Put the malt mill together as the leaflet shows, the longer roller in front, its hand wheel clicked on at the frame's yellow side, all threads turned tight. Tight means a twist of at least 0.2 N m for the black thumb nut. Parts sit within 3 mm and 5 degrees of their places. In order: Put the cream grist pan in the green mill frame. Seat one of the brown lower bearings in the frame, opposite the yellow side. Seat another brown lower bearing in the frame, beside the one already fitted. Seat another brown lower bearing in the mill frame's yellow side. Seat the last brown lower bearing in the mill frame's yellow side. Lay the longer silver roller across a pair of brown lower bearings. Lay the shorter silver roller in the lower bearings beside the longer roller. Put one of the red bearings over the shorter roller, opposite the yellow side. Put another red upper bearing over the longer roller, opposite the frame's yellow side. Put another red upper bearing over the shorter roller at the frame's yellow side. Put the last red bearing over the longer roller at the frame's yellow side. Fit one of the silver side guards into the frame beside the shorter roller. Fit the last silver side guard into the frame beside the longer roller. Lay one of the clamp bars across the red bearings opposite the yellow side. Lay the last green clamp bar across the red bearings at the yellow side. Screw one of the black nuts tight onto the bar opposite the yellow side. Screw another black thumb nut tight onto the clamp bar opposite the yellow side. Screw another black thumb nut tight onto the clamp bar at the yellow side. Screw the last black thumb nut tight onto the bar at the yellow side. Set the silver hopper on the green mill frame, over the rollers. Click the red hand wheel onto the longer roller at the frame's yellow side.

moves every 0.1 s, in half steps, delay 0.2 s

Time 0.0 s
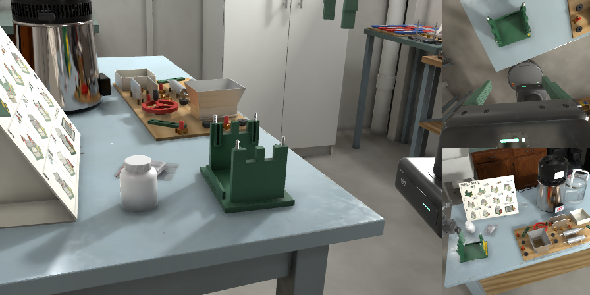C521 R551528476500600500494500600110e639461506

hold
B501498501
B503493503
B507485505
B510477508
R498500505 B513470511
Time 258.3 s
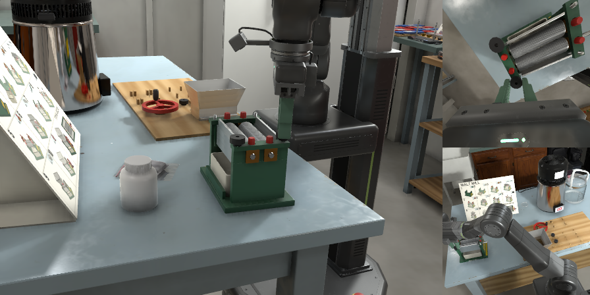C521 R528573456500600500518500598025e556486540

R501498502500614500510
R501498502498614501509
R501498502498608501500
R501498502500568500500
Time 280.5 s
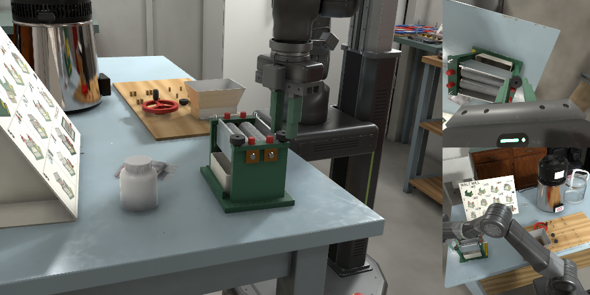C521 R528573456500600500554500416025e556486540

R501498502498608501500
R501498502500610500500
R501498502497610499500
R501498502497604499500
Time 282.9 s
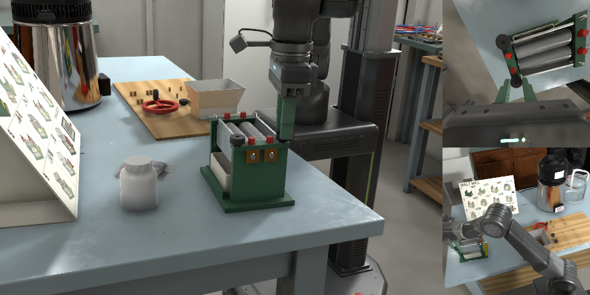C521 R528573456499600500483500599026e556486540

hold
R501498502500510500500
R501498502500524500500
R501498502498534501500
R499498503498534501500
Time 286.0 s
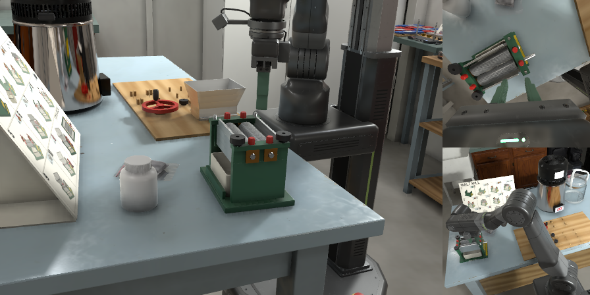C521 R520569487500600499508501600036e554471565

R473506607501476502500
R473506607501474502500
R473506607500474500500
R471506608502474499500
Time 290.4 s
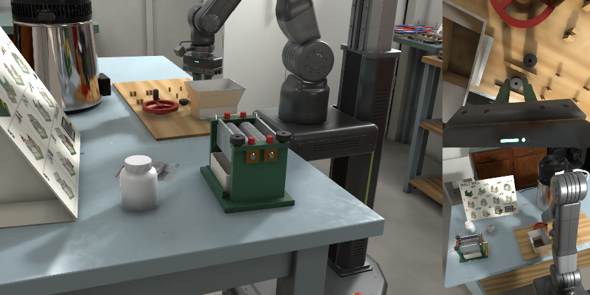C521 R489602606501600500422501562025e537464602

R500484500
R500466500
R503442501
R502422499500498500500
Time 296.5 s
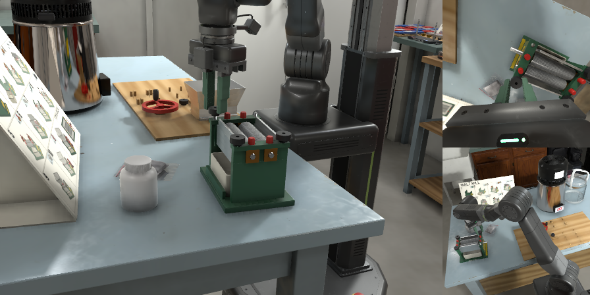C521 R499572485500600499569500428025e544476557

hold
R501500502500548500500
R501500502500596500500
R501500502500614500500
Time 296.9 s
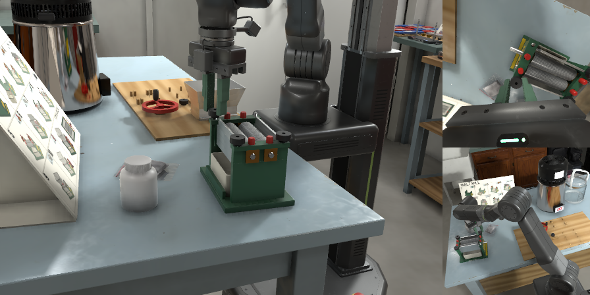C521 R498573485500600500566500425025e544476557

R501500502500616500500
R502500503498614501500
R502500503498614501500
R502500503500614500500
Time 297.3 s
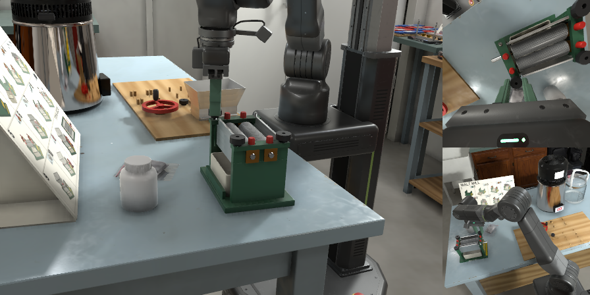C521 R498573485500600500488500401025e544476557

R502500503500616500500
R502500503500616500500
R502498503500614500500
R502498503500614500500
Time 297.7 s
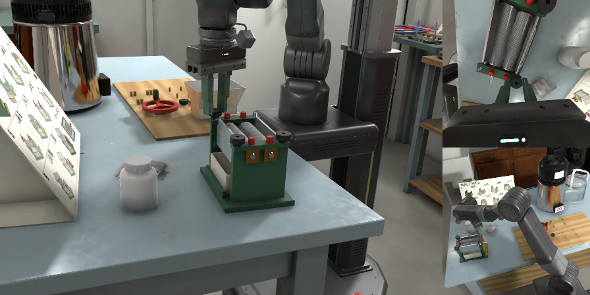C521 R498573485500600501417500445025e544476557

R502498503498616501500
R502498503498616501500
R502498503500614500500
R502498503500614500500
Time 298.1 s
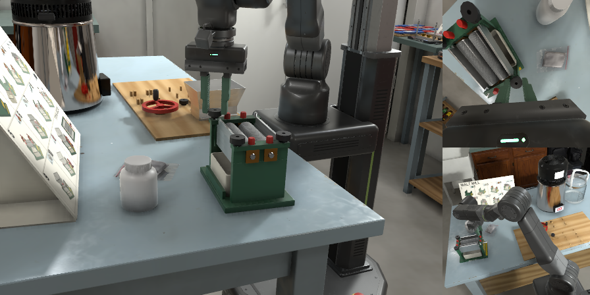C521 R498573485500600500404500528025e544476557

R502498503500616500500
R504498503500616500500
R504498503500614500500
R504498503500614500500
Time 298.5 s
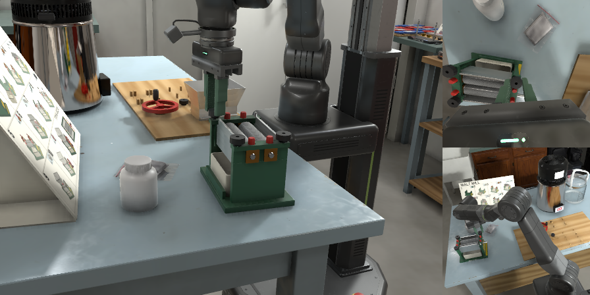C521 R498573485500600500459500591025e544476557

R502498503499614498500
R502498503499614498500
R502498503500616500500
R504498503500616500500
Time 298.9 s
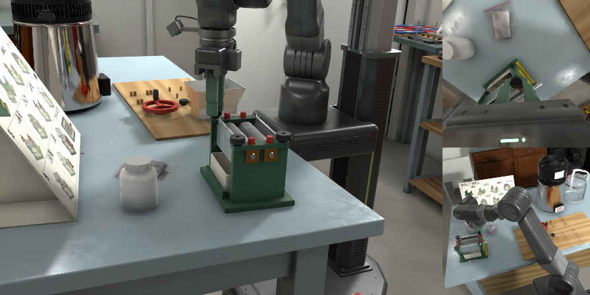C521 R498573485500600500542500591025e544476557

R504498503500614500510
R504498503500614500509
R502498503500608500500
R502498503500568500500
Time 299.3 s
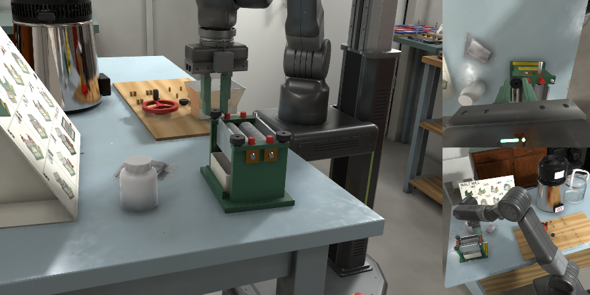C521 R498573485500600500596500527025e544476557

hold
R501498502
hold
hold
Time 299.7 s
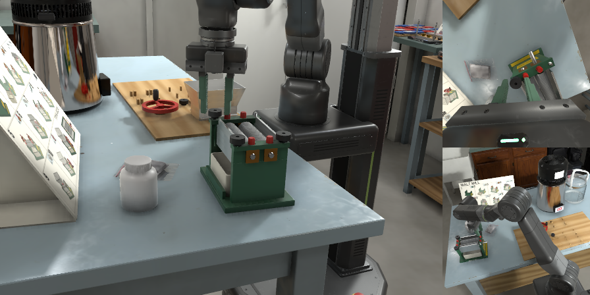C521 R499573485500600500599500487034e544476557

hold
R501498502500452500500
R501498502500402500500
R501498502500382500500
R501498502500382500500
R501498502500382500500
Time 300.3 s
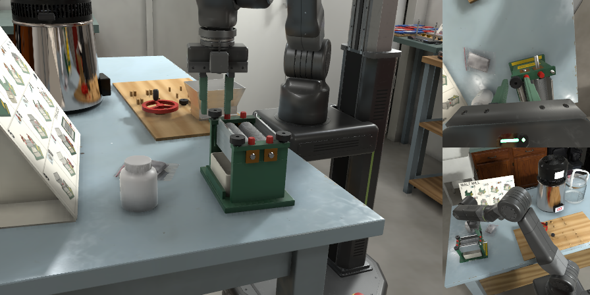C521 R499573485500600500597500522034e544476557

R502498503500380500500
R500498504499380498500
R499498503499382498500
R501498502500382500500
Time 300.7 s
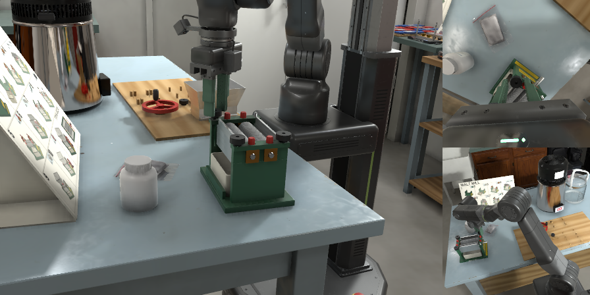C521 R499573485500600500543500590034e544476557

R501498502500380500500
R501498502500380500500
R499498503500382500500
R502498503500382500500
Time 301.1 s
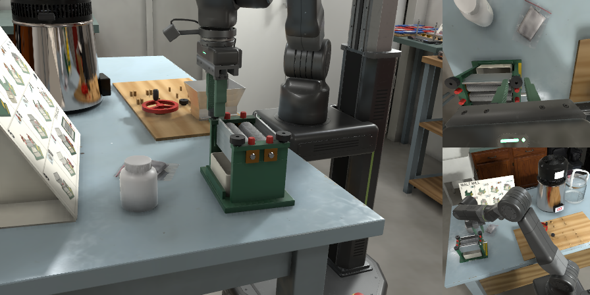C521 R499573485500600500457500590034e544476557

R502498503500382500500
R501498502500382500500
R499498503500382500500
R499498503500380500500
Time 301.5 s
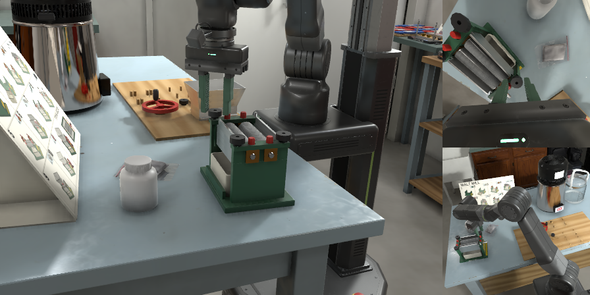C521 R499573485500600500403500523034e544476557

R501498502498380501500
R501498502498382501500
R502498503500382500500
R501498502500382500500
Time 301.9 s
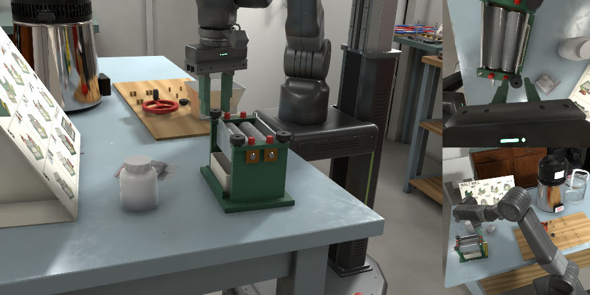C521 R499573485500600500421500438034e544476557

R501498502500380500500
R501498502500380500500
R501498502500382500484
R501498502500382500500
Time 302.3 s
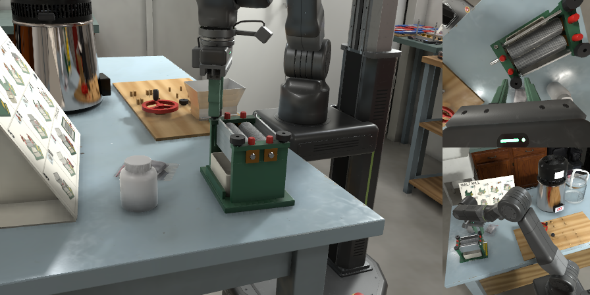C521 R499573485500600500499500400034e544476557

R500498504500398500500
R501498502498480501500
R501498502498568501500
R501498502500610500500
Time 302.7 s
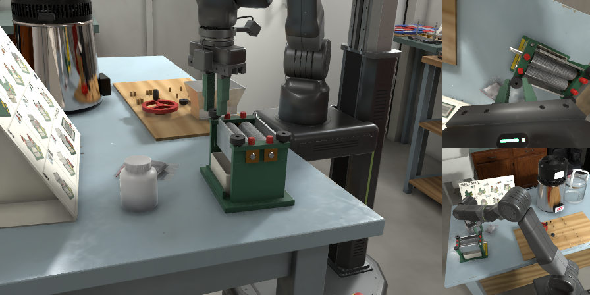C521 R499573485500600500574500432026e544476557

R501498502500620500500
R501498502498620501490
R501498502498620501500
R501498502500620500500
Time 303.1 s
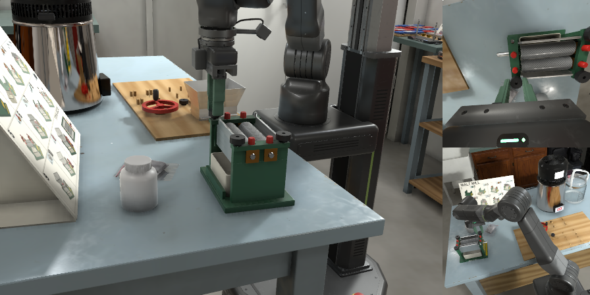C521 R499573485500600500516500401026e544476557

R502498503500618500500
R502498503498618501500
R502498503498620501500
R502498503498620501500
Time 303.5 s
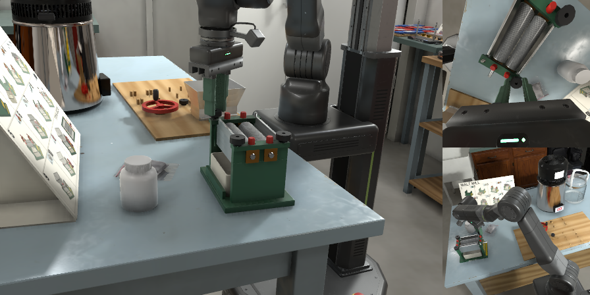C521 R499573485500600501433500426025e544476557

R502498503500618500500
R502498503500618500500
R502498503500620500500
R502498503500620500500
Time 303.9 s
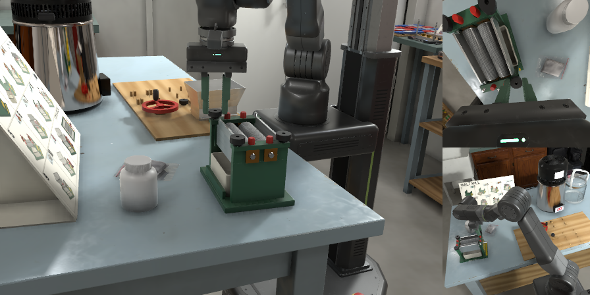C521 R498573485500600500400500506025e544476557

R502498503500618500500
R504498503500618500500
R504498503500620500500
R504498503500620500500
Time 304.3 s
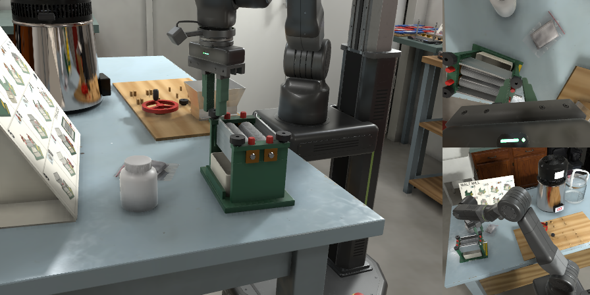C521 R498573485500600500442500582025e544477557

R504498503500618500500
R504498503500618500500
R504498503500620500500
R504498503500620500500
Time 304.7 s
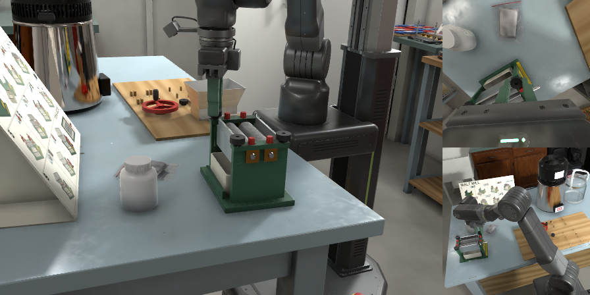C521 R498573485500600500527500596025e544476557

R504498503500618500510
R503498501498618501509
R503498501498610501500
R503498501500570500500
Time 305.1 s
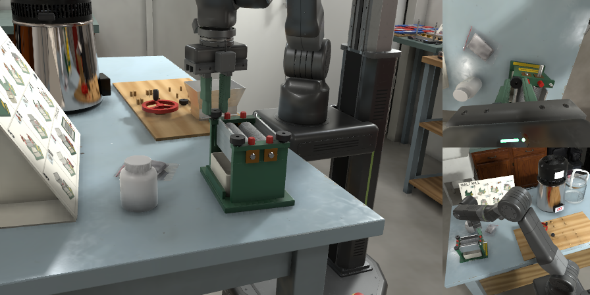C521 R498573485500600500592500539025e544476557

R501498502500526500500
hold
hold
hold
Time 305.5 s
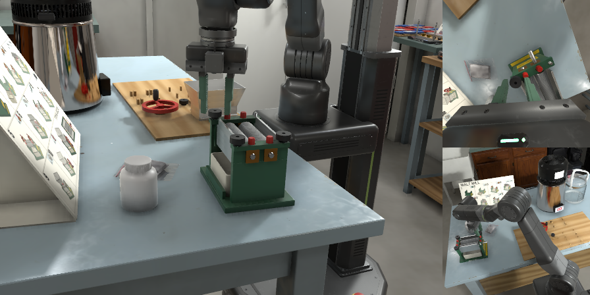C521 R499573485500600500599500486034e544476557

hold
R502498503500450500500
R502498503500400500500
R501498502500382500500
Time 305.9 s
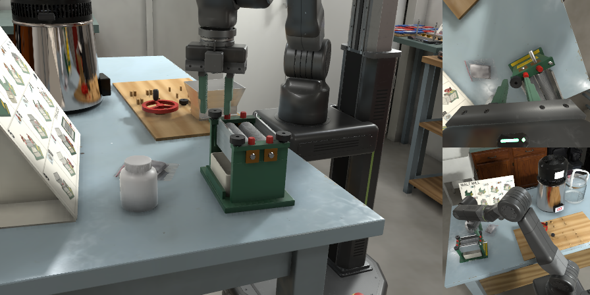C521 R499573485500600500600500491034e544476557

R501498502500382500500
R501498502500382500500
R501498502500380500500
R501498502500380500500
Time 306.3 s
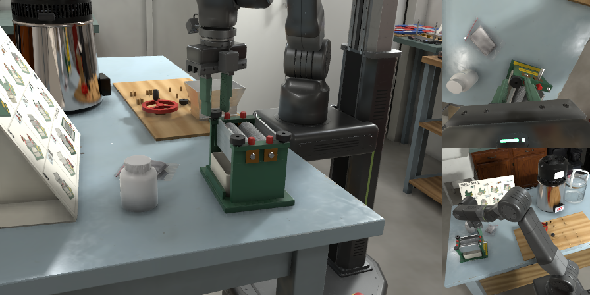C521 R499573485500600500571500570034e544476557

R502500503500382500500
R500498504500382500500
R499498503500380500500
R501498502500380500500
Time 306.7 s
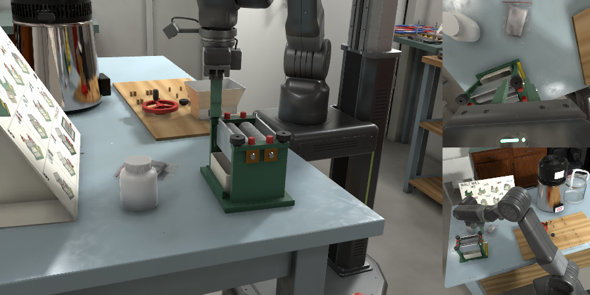C521 R499573485500600500489500599034e544476557

R501498502502382499500
R501498502500382500500
R501498502500380500500
R500498504500380500500
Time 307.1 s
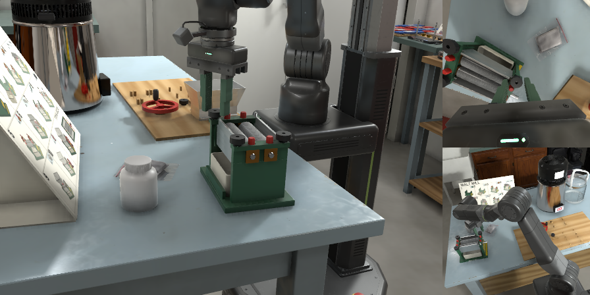C521 R499573485500600500416500554034e544476557

R499498503500382500500
R501498502500382500500
R501498502500380500500
R501498502500380500500
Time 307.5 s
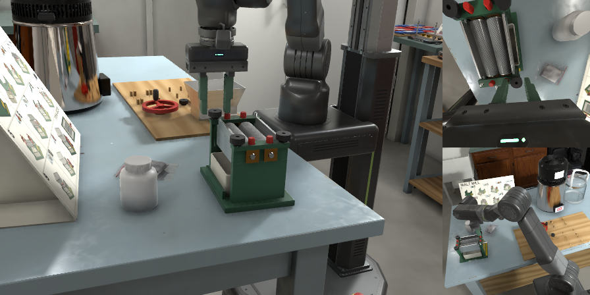C521 R499573485500600500405500468034e544476557

R501498502500382500500
R501498502498382501500
R502498503498382501500
R500498504500380500500
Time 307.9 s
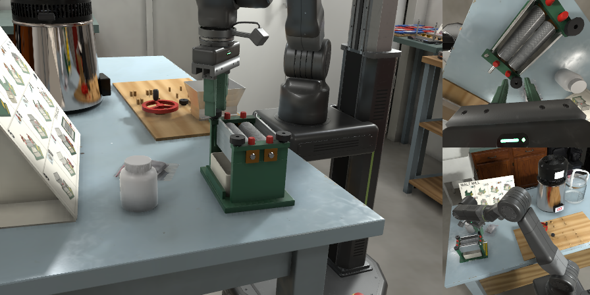C521 R499573485500600500466500406034e544477557

R499498503500380500484
R501498502500382500500
R501498502500398500500
R501498502500480500500
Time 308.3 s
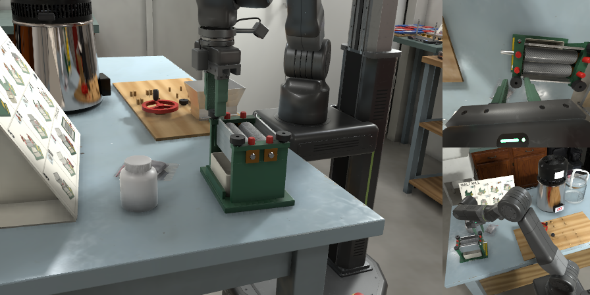C521 R499573485500600500552500415034e544476557

R501498502498568501500
R501498502498612501500
R501498502500620500500
R501498502500620500490
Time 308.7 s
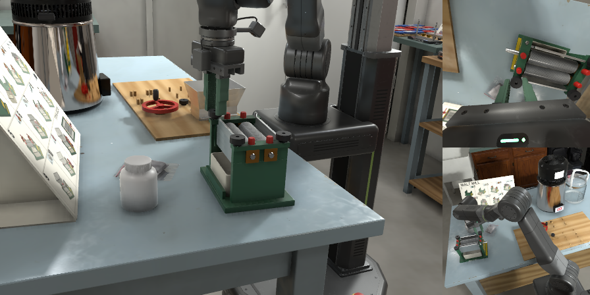C521 R499573485499600500548500412026e544476557

R501498502500618500500
R501498502498618501500
R502498503498620501500
R502498503498620501500
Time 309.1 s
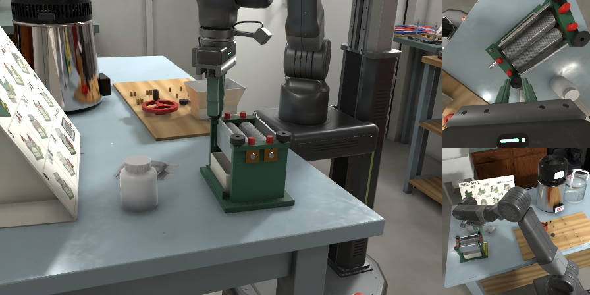C521 R499573485500600500462500408026e544476557

R502498503498618501500
R502498503500618500500
R502498503500620500500
R502498503500620500500
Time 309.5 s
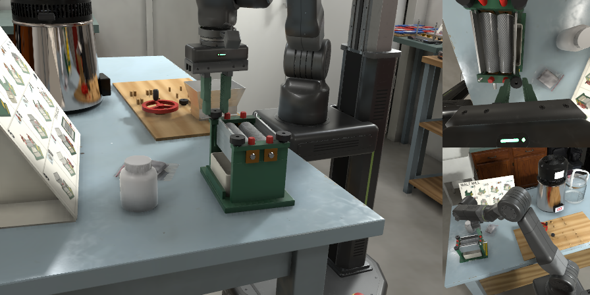C521 R499573485500600500404500472026e544476557

R502498503500618500500
R502498503500618500500
R502498503500620500500
R504498503500620500500
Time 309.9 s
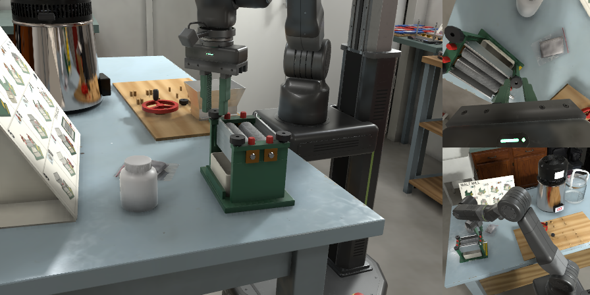C521 R498573485500600500425500566026e544477557

R504498503500618500500
R504498503500618500500
R504498503500620500500
R504498503500620500500
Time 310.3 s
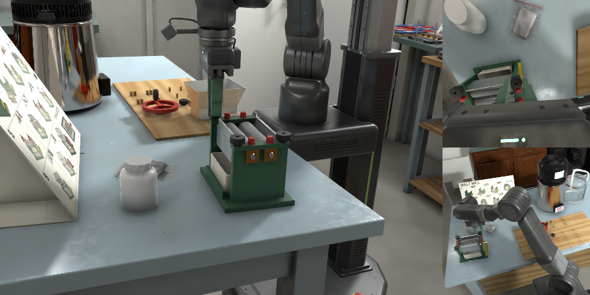C521 R498573485500600500493500600026e544476557

R504498503500618500500
R504498503500618500500
R503498501498618501510
R503498501498620501508
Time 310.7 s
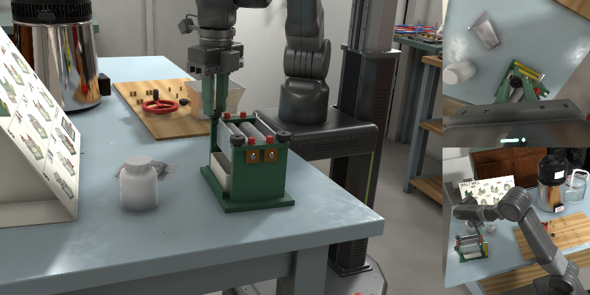C521 R498573485500600500574500568026e544476557

R503498501498612501500
R503498501500570500500
R502498503
hold
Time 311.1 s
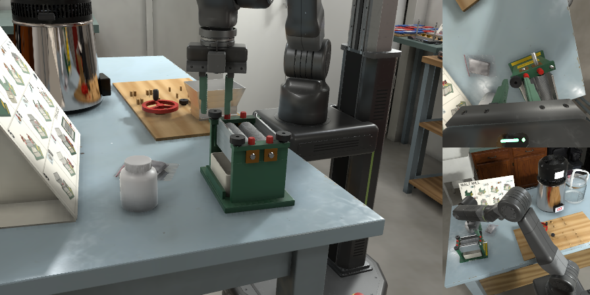C521 R499573485500600500600500491034e544476557

R499498503498500501500
hold
hold
R502498503500450500500
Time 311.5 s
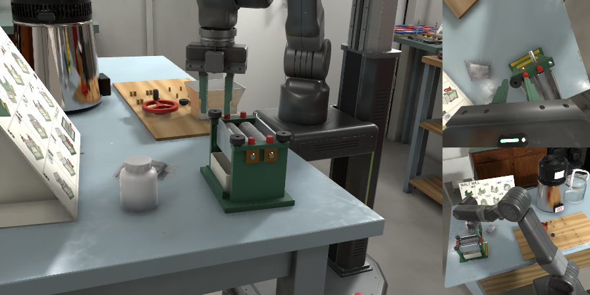C521 R499573485500600500599500487034e544476557

R502498503500400500500
R501498502500382500500
R501498502500382500500
R501500502500382500500
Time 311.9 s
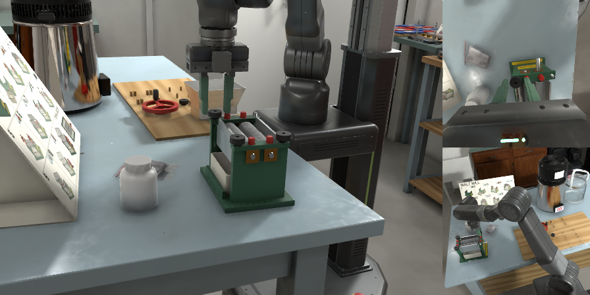C521 R499573485500600500594500534034e544476557

R501498502500380500500
R499498503500380500500
R500498504500382500500
R502498503500382500500
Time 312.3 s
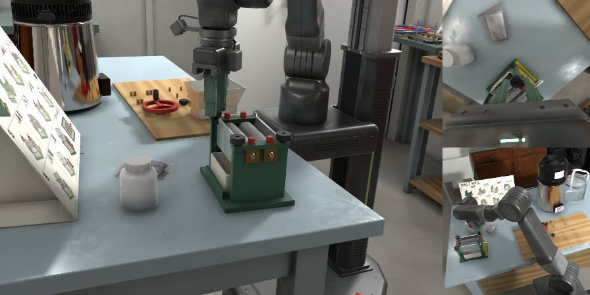C521 R499573485500600500532500595034e544476557

R501498502500382500500
R501498502500380500500
R501498502500380500500
R501498502500382500500
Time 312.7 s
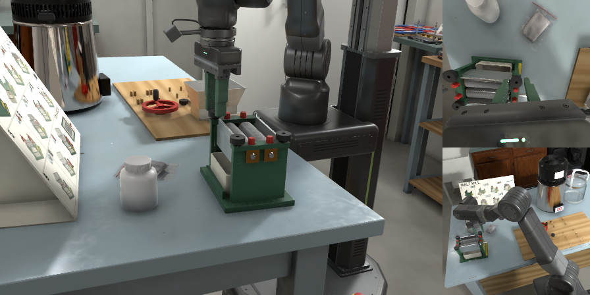C521 R499573485500600500447500585034e544476557

R499498503501382502500
R499498503501382502500
R502498503500380500500
R502498503500380500500
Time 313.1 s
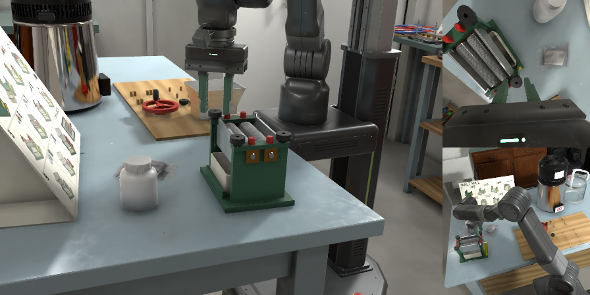C521 R499573485500600500401500512034e544476557

R501498502500382500500
R501498502500382500500
R501498502500382500500
R499498503500382500500
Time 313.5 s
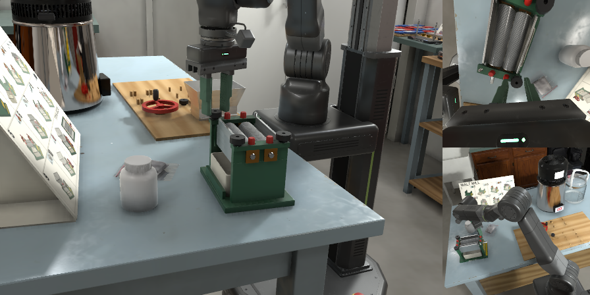C521 R499573485500600500429500430034e544476557

R501498502500380500500
R501498502500380500500
R501498502500382500484
R499498503500382500500
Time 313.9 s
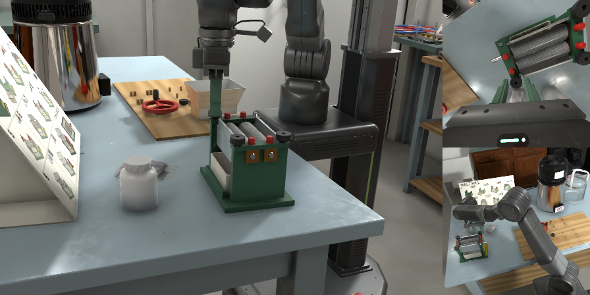C521 R499573485500600500510500401034e544476557

R501498502500398500500
R501498502498480501500
R501498502498568501500
R501498502500610500500
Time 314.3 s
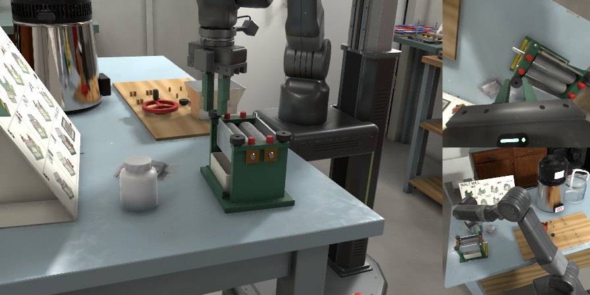C521 R499573485499600500575501434026e544476557

R501498502499620498490
R501498502498620501500
R501498502498618501500
R501498502498618501500
